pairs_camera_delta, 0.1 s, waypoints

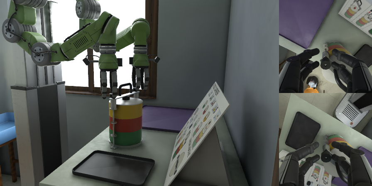R -118 3 819, -1 98 19, -24 -18 95, 29, tips 19 -23 146, 18 23 147, -18 23 147, -18 -23 146. L 2 -26 969, -1 98 19, 24 18 -95, 29, tips 18 23 147, 18 -23 146, -18 -23 147, -18 23 146. Base. Camera 384, 1 -98 -19

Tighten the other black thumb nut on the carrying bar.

R: position x=+7 y=+2 z=-10 rotation rx=+0.5 ry=-42.6 rz=-8.0 grip=+1 thumb thumb_x=+0 thumb_y=+0 thumb_z=+0 index index_x=+0 index_y=+0 index_z=+0 middle middle_x=+0 middle_y=-1 middle_z=+0 ring ring_x=+0 ring_y=+0 ring_z=+0 | L: position x=-8 y=-3 z=+12 rotation rx=+0.3 ry=-42.8 rz=-8.1 grip=-1 thumb thumb_x=+0 thumb_y=-1 thumb_z=+0 index index_x=+0 index_y=+0 index_z=+1 middle middle_x=+0 middle_y=+0 middle_z=+0 ring ring_x=+0 ring_y=+0 ring_z=+0 | base forward=+0 left=+0 turn_left=+0.0
